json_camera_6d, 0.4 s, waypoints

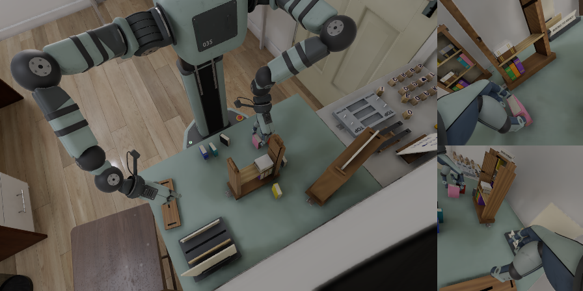R -155 146 788, 23 19 96, 88 37 -28, 38, tips 13 5 105, 13 73 106, 5 37 62, -9 34 55. L 151 -26 947, -18 58 80, -49 -75 44, 23, tips 13 -14 104, 13 -63 105, 5 -37 59, -8 -34 53. Base. Camera 891, -9 -45 -89
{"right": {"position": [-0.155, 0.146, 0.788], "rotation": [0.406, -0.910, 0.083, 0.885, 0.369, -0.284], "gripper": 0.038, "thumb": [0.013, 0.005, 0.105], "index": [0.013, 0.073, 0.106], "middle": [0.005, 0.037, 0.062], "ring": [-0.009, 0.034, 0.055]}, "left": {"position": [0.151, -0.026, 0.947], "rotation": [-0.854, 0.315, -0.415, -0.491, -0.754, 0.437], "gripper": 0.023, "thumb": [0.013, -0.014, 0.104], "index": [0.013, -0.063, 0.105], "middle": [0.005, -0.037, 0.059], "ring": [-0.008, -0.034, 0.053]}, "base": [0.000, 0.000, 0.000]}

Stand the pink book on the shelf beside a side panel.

{"right": {"position": [-0.155, 0.146, 0.788], "rotation": [0.406, -0.910, 0.083, 0.885, 0.369, -0.285], "gripper": 0.038, "thumb": [0.013, 0.004, 0.105], "index": [0.013, 0.073, 0.106], "middle": [0.005, 0.037, 0.062], "ring": [-0.009, 0.034, 0.055]}, "left": {"position": [0.141, -0.028, 0.916], "rotation": [-0.856, 0.305, -0.418, -0.484, -0.758, 0.438], "gripper": 0.008, "thumb": [0.014, -0.027, 0.102], "index": [0.014, -0.050, 0.103], "middle": [0.005, -0.037, 0.056], "ring": [-0.008, -0.034, 0.051]}, "base": [0.000, 0.000, 0.000]}
